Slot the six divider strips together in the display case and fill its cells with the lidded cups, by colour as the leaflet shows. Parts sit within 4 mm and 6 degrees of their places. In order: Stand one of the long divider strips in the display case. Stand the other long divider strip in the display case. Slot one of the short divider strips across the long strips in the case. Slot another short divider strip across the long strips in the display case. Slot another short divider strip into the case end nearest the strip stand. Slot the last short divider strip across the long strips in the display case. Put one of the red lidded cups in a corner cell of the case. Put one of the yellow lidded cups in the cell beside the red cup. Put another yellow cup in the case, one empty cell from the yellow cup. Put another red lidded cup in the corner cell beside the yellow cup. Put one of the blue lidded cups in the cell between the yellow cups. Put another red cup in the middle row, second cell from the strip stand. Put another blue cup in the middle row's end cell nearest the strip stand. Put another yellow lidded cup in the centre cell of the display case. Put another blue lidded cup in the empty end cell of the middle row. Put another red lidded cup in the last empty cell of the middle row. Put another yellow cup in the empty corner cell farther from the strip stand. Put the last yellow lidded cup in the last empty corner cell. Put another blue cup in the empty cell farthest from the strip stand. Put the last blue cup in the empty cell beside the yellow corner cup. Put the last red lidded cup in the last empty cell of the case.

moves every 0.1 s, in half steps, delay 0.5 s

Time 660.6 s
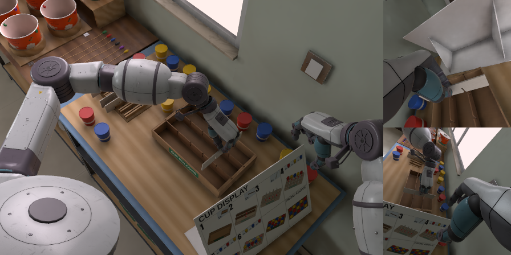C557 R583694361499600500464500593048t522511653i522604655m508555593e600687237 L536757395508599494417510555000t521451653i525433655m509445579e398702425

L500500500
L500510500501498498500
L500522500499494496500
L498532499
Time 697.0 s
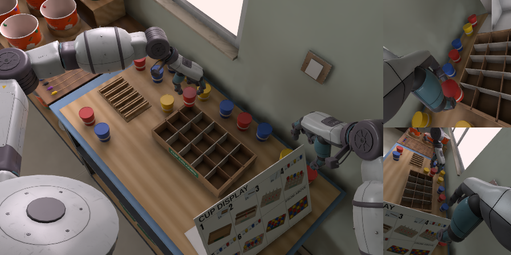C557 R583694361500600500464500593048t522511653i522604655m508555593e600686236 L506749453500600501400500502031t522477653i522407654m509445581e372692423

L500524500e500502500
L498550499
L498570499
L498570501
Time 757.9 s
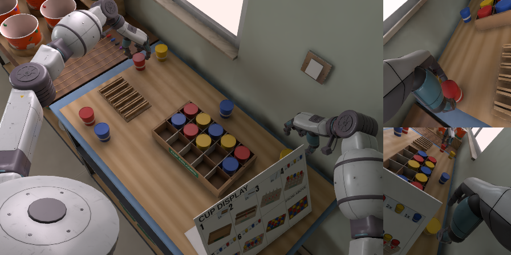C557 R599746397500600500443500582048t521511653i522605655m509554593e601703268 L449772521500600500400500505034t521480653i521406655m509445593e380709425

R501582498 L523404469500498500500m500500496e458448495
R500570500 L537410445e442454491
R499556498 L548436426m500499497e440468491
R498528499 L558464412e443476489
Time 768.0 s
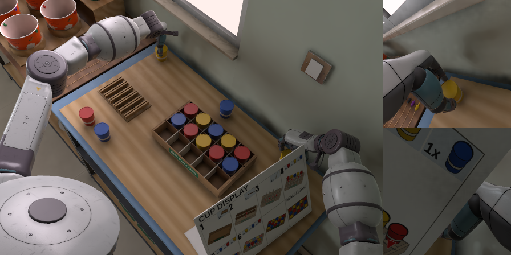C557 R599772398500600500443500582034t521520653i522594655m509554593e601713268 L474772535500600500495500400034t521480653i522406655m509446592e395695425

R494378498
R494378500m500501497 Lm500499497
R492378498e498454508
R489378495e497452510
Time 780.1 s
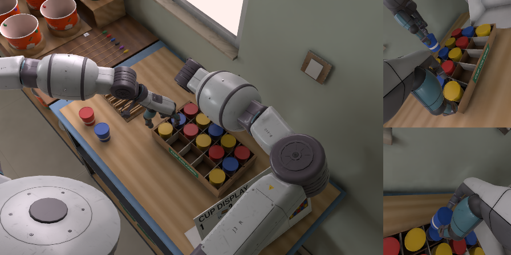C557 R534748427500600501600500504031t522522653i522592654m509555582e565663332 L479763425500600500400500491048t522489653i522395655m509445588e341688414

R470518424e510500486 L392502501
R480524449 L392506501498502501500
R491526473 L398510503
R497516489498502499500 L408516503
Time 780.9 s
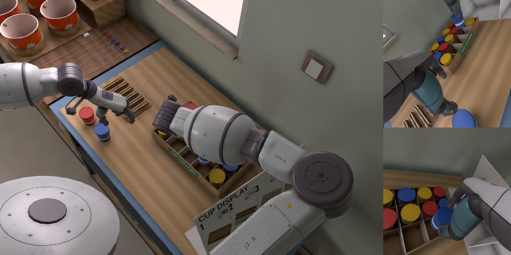C557 R520751390500600501600500500031t522522653i522592654m509555582e573659320 L436760425501600501400501491048t521489653i522395655m509446593e303696389

hold
hold
R498500499
hold
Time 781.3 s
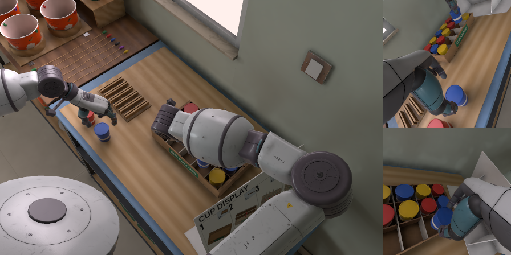C557 R519753389500600500600500499031t522522653i522592654m509555582e573660321 L422764426501600500400501492048t521489653i522395655m509446593e294700378

hold
R499522502 L502516501t500496500i500503500
R499546504 L502530499t500494500i500505500
R501566504e498536522 L501534498
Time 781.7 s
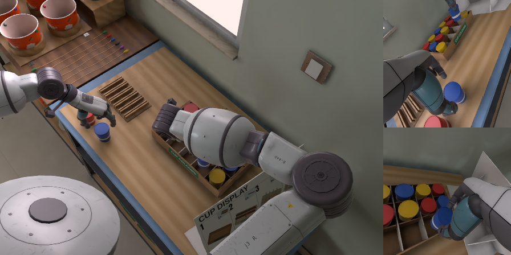C557 R520753389499600499600501499031t522522653i522592654m509555582e574660320 L421766426500600500400500492048t521489653i522395655m509446593e293701377

R501568504e499534520 L500524500t500496500i500505500
R500558500e497530518 L500510500502500501500t500496500i500505500
R499544498e499522512 Lt500496500i500505500
R500526500 Lt500496500i500505500
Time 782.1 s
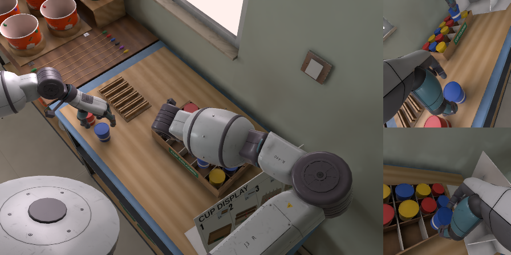C557 R519754389499600500600501499031t522522653i522592654m509555582e573661321 L421766426500600500400500492047t521488653i522396655m509446593e294701378

R500518500 L500500500t500497500i500505500
Lt500499500i500502500
Lt500496500i500504500m500500497
Lt500495499i500505499m500501496
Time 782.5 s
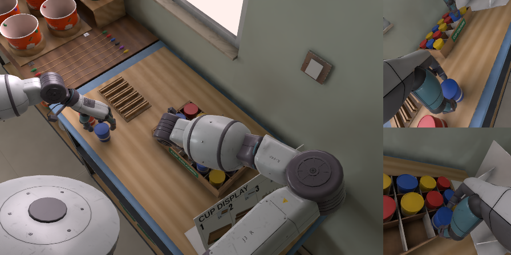C557 R519767389500600499600500499031t522522653i522592654m509555582e573668325 L421772426500600500400500492037t522482653i522402655m509446593e294701378

Lt501493499i501506499m500500496
Li501506499m500500496
R500502500 Lm500500496
R500504500 Lt500494500m500500496
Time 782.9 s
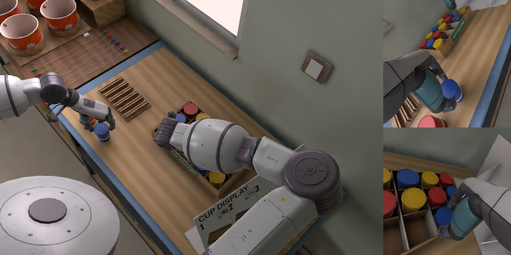C557 R519771389500600499600500499031t522522653i522592654m509555582e573670326 L421772425500600501400500492034t521480653i522406655m509446593e294701378

R500506500 Lm500500496
hold
Lm500499498
hold
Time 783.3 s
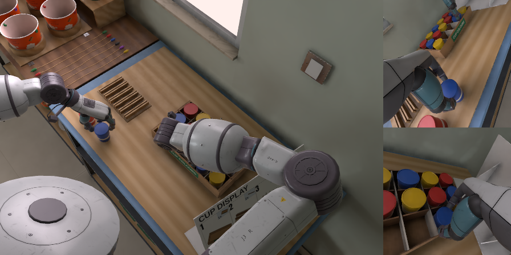C557 R519771389500600499600500499031t522522653i522592654m509555582e573670326 L421772425500600501400500492032t522479653i522407654m509446588e294701378

hold
R500500500t500502500i500497500 L502476501
R500498500t500499500i500499500 L504448499
Ri500501500 L519416497500502500500e507482512
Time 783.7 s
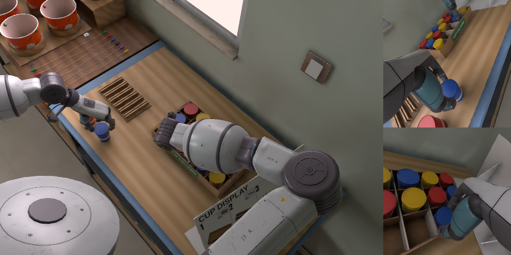C557 R519772389500600499600500499031t522522653i522592654m509555582e573671326 L421772425500600501400500492031t522478653i522407654m509446582e294701378

L537406493498504499500e520474526
Rt500499500i500501500 L567412488500504500500e542464546
R502498501i500501500e501500498 L588436486500504500500e558460563
R502474501t500495500i500505500m500500501e503488490 L608462482500504500500
R504448501500498500500t500492500i500509500m500499505e503472482 L614482482500504500500
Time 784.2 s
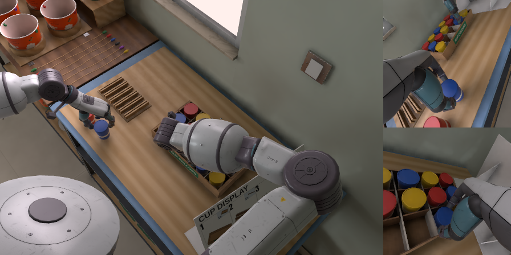C557 R519771389499600499600500499033t522521653i522593654m509555582e573670326 L421765425500600501400500492031t522478653i522407654m509445582e294701378

R510412501502486501500i500509500m500500507e511446457 L617494481500504500500
R519398497500472500500m500500507e523440434 L615500480500504500500
R546398491500464500500m500500506e539448407 L615502478
R573416488500462500500e552468387 L617500479501504498500
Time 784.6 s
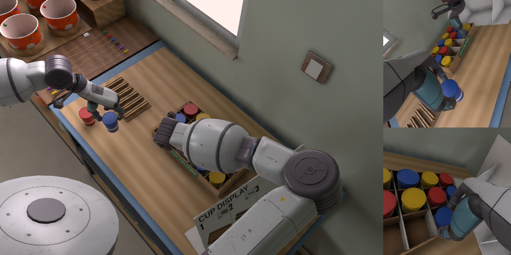C557 R519771389500600499600500499035t521519653i522595654m509555582e573670326 L435749423500600501400500494031t522478653i522407654m509445582e301694386

R599442486500464500500e562488373 L617502481501504498500
R611466485502464501500e572530366 L616504483501504498500
R618488485502464501500e572560366 L608510482
R618500485502464501500 L595512485501502498500
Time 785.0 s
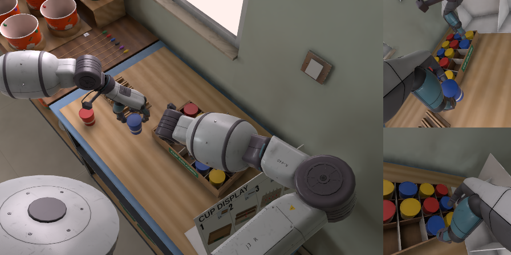C557 R522754389500600499599500511047t521512653i522604654m509554590e575661319 L458748419499600500400499497031t522478653i522407654m509445582e319686401

R611506485500466500500 L567520488
R597508486500470500500 L539524494501502498500
R573514490502476501500e521534419 L515518498
R549516494502482501500e512522445
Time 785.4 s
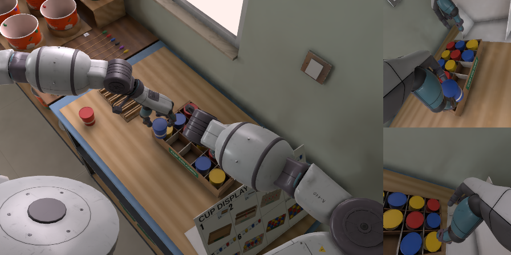C557 R541743386500600499593500536047t521511653i522604654m509554592e587659295 L482749415499600500400499500031t522478653i522407654m509445582e340680413

R526512496
hold
hold
hold
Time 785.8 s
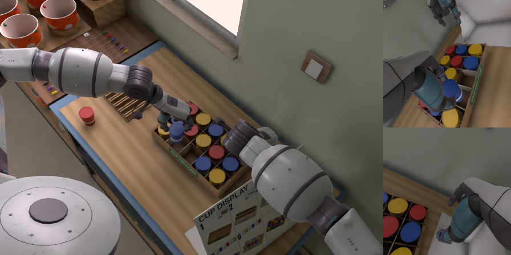C557 R563744383500600499583501556047t521511653i522604654m509554592e597670271 L494753413500600500400500501031t522478653i522407654m509445582e355680418

Rm500500501
L502514501
L504536499
L504558499
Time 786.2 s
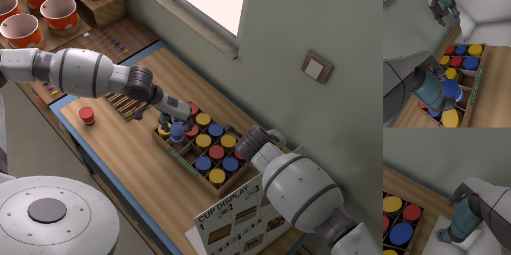C557 R568746383499600499579501561047t521511653i522604654m509554592e598673264 L494753413500600500400500501031t522478653i522407654m509445582e356680418

L502570501
L499568502e509526506
L500554500e511518505
R500500500 L501534498
L501524498
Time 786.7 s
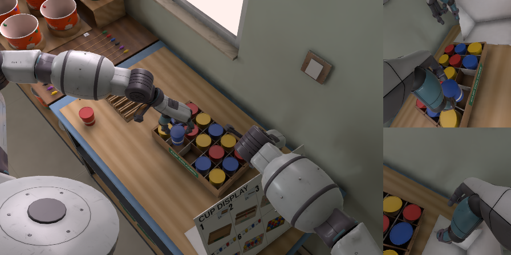C557 R567746383499600499579501561047t521511653i522604654m509554593e598673264 L495757413500600500400500501031t522478653i522407654m509445582e356682419

L500512500
hold
hold
hold
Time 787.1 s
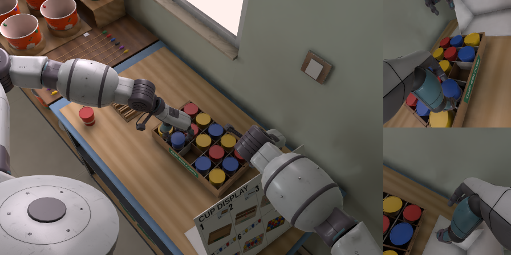C557 R567746383500600499579501561047t521511653i522604654m509554593e598673264 L495769413500600500400500501031t522478653i522407654m509445582e358687420

L500502500t500497500i500503500
L500498500t501500500i500500501
Lt500501500i500499500
hold
Lt500501500i500499499
L500496500t500501500i500499500
L498474499t500505500i500495500m500500501
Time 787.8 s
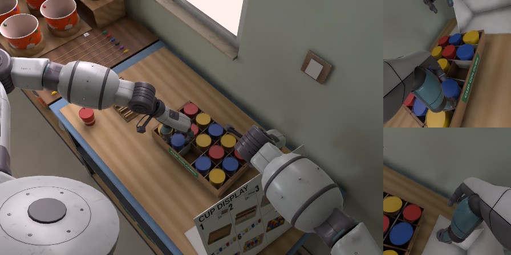C557 R568746383499600499579501561047t521511653i522604654m509554593e598673264 L495771413500600500400500501031t521478653i522407654m509445582e359689420

L491452504t500509500i500492500m500501505
Re501500498 L457446516i500492500m500500507e453478484
L418460528500502500500m500500507e419488471
L391478538m500500506e392508462
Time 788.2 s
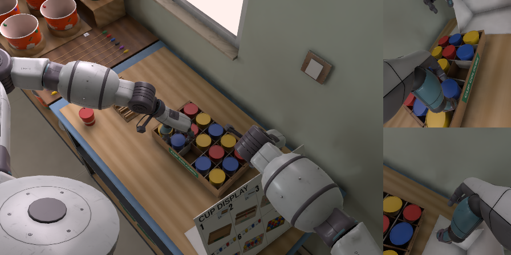C557 R568746383499600499579501561047t521511653i522604654m509554593e598673264 L495771413500600500400500501034t522479653i522405654m509445582e358689420

Re500498500 L384490540e390520455
L384498540e393522452
L383506538499502502500m500500501e402526448
L386496541e405520442
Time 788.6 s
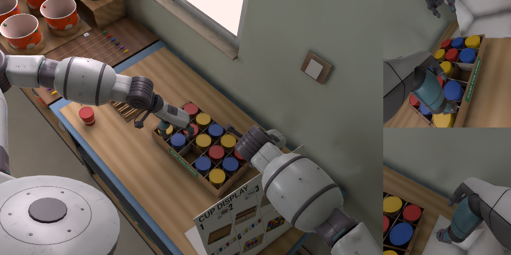C557 R568746383499600499579501561047t521511653i522604654m509554593e598673264 L492764414500600500400500501045t522487653i522397654m509446586e354686419

L382502540e414524443
L384500540e419522440
L384498540499502502500e424520441
L384500540e433522441
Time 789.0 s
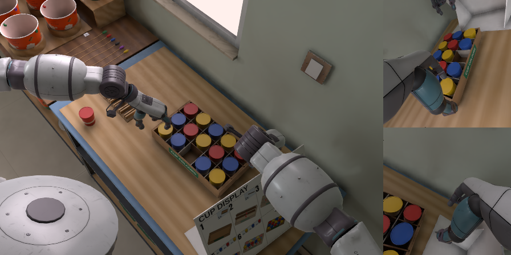C557 R567747383499600499579501561047t521511653i522604654m509554593e598673264 L469761422501600500400501502047t522489653i522396654m509446592e332689410

L386500541e439522441
L387502539e443520442
L387504539498502501500e450516446
L393508536e459514452
